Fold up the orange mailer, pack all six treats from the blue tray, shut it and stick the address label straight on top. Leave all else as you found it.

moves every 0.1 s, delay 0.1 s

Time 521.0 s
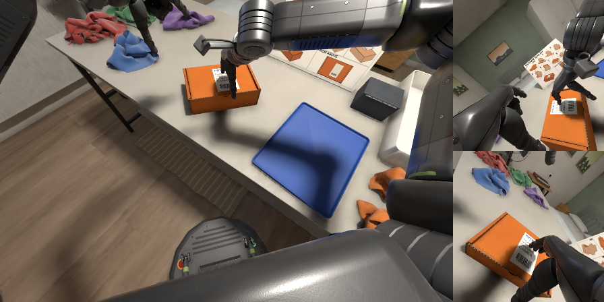C562 R503589359500600500476500597096t515488623i521606624m504606625r488607622l473601604e583523312 L466553361528591529436541435072t515512622i516394623m507456574r490460566l479461560e392553278

R499513498
R500507499
hold
R500502499
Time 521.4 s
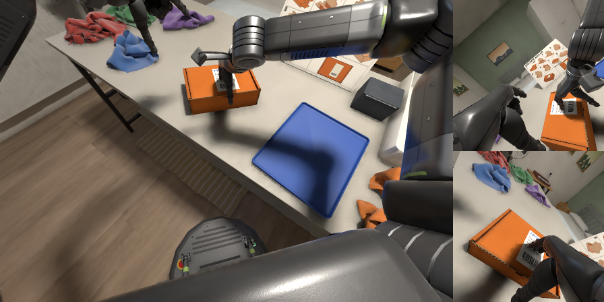C562 R501594359500600501477499597096t515488623i521606624m504606625r488607622l473601604e582526313 L466552361528591529436541435072t515512622i516394623m507456574r490460566l479461560e392553278

hold
Rm501501501
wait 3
Rm501502500
hold
R501499496
R503494491
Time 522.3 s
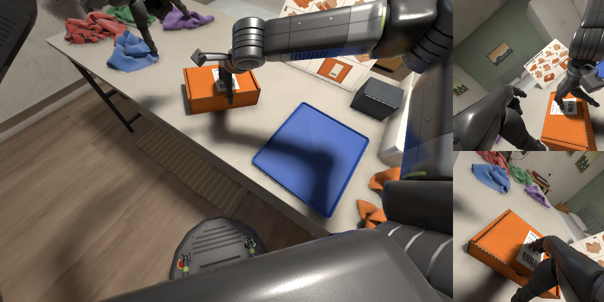C562 R501594360500600502477498597096t515488623i521606624m504605625r488607622l473601604e581526314 L466553361528591529436541435072t515512622i516394623m507456574r490460566l479461560e392553278

R504493483
R506495474
R506501476m500499500e507496496 L501498498500500500500
R504507485
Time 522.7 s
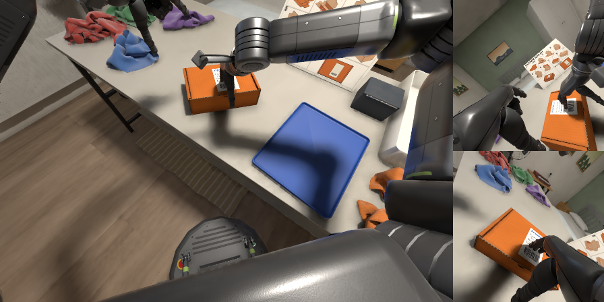C562 R503593353500600501477499597096t515488623i521606624m505608625r488607622l473601604e584525312 L466553361528591529436541435072t515512622i516394623m507456574r490460566l479461560e392553278

R501508493
R500504497499500500500
Rm500499500
Rm500498501
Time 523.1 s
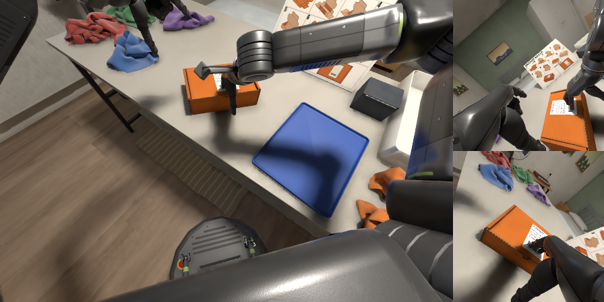C562 R504594350500600501477499597096t515488623i521606624m504608625r488607622l473601604e585525312 L466553361528591529436541435072t515512622i516394623m507456574r490460566l479461560e392553278

hold
hold
Rm500497501
hold
hold
Rm500496501
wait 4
Rm500495502
hold
hold
hold
Rm500495501
hold
hold
Rm500495501
hold
hold
hold
R501492498m500494501
R503480499
R513470503501498501500m500499500
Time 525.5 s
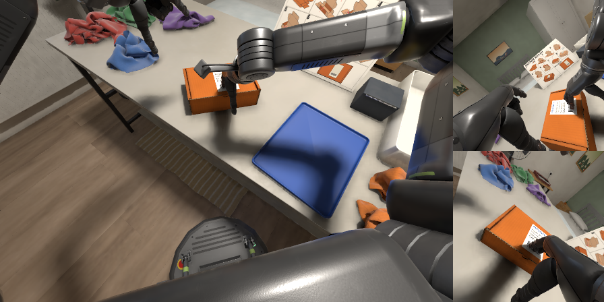C562 R504593349500600501477499597096t515488623i521606624m504603626r488607622l473601604e586524311 L466553361528591529436541435072t515512622i516394623m507456574r490460566l479461560e392553278

R525467506504497501500m500504499
R535468508506496502500 L500499498
R538468509507495502500m500503499e540500473
R539468510507495502500e540501470
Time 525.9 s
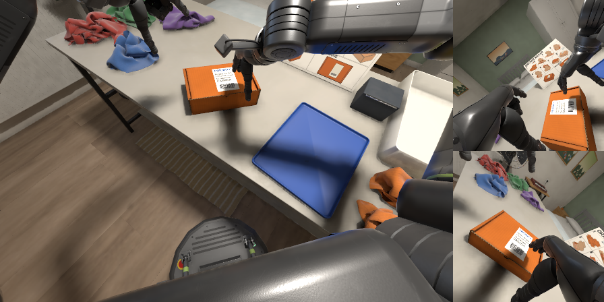C562 R514580353497600507473493596096t515488623i521606624m504605625r488607622l473601604e596522304 L466553361528591529436541435072t515512622i516394623m507456574r490460566l479461560e392553278

R539468510507495502500e536504470
R539469510507495503500
R540467510508495503500
R540467510508495502500
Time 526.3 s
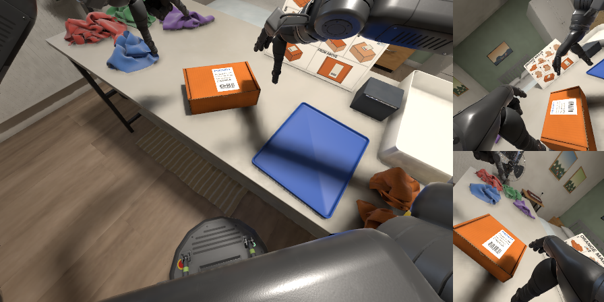C562 R528569357494599515467484593096t515488623i521606624m504606625r488607622l473601604e611524292 L466553361528591529436541435072t515512622i516394623m507456574r490460566l479461560e392553278

R536470509507495502500
R522481505
R509492501
R500498499
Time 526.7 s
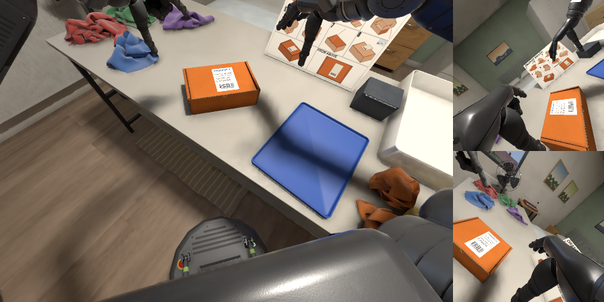C562 R542557361489597524462474589096t515488623i521606624m504606625r488607622l473601604e620529282 L465553361528591529436541435072t515512622i516394623m507456574r490460566l479461560e391553278

hold
hold
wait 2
R498499499
hold
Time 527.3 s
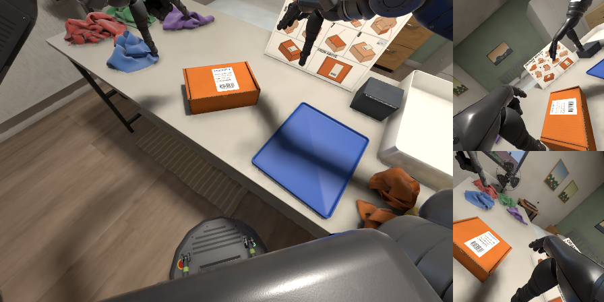C562 R543557361489597523462474589096t515488623i521606624m504606625r488607622l473601604e620529282 L465553361528591529436541435072t515512622i516394623m507456574r490460566l479461560e391553278

hold
hold
hold
hold
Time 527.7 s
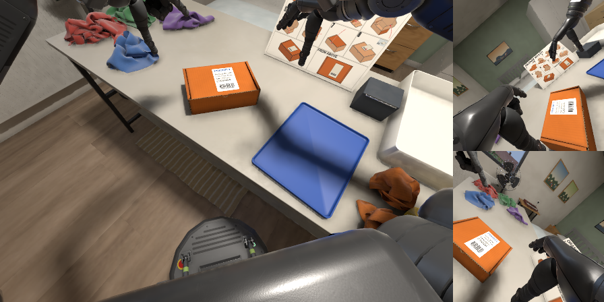C562 R542557361490597523462474589096t515488623i521606624m504606625r488607622l473601604e620529282 L466553361528591529436541435072t515512622i516394623m507456574r490460566l479461560e391553278

hold
hold
hold
hold
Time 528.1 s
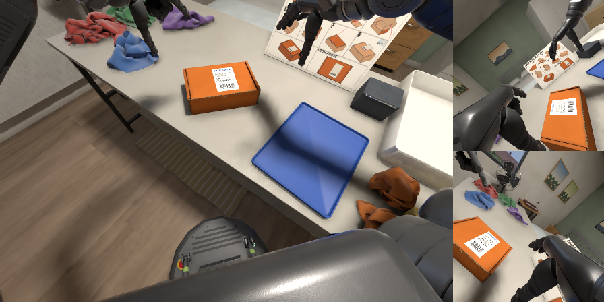C562 R542558361490597523462474589096t515488623i521606624m504606625r488607622l473601604e620529282 L466553361528591529436541435072t515512622i516394623m507456574r490460566l479461560e391553278

hold
hold
hold
hold
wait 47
done
